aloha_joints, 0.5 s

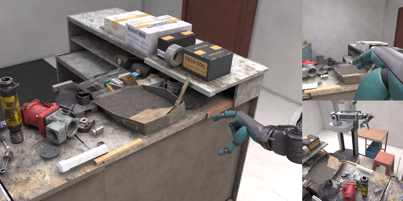R joints -102 92 45 -74 -103 132, 149 546 281, 65 39 -66, 74 -52 42, 93, tips 15 -10 122, 24 103 119, 6 105 123, -9 32 79, -18 32 71. Torso joints 637. Camera -337 1227 850, 66 -57 -50, -64 -77 4
[-1.788, 1.610, 0.045, -1.297, -1.790, 2.298, 1.00, 0.015, -0.010, 0.122, 0.024, 0.103, 0.119, 0.006, 0.105, 0.123, -0.009, 0.032, 0.079, -0.018, 0.032, 0.071, 0.637]

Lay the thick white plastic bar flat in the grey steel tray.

[-1.565, 1.605, 0.081, -1.187, -1.553, 2.101, 0.81, 0.015, 0.002, 0.123, 0.024, 0.098, 0.121, 0.006, 0.098, 0.124, -0.009, 0.031, 0.075, -0.017, 0.032, 0.069, 0.637]
